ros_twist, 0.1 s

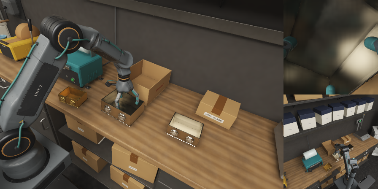R 547 -154 941, -1 -10 -99, 100 -5 -1, 114, tips 0 -65 147, 56 33 147, -56 33 147. Camera -55 -531 1557, 72 33 -61, 49 -87 10

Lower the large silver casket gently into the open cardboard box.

twist: {linear: {x: -0.006, y: -0.008, z: -0.006}, angular: {x: 0.00, y: 0.12, z: 0.00}}
gripper: {position: 0.125}
thumb: {thumb_x: 0.000, thumb_y: 0.037, thumb_z: 0.001}
index: {index_x: -0.029, index_y: -0.024, index_z: 0.001}
middle: {middle_x: 0.032, middle_y: -0.024, middle_z: 0.001}
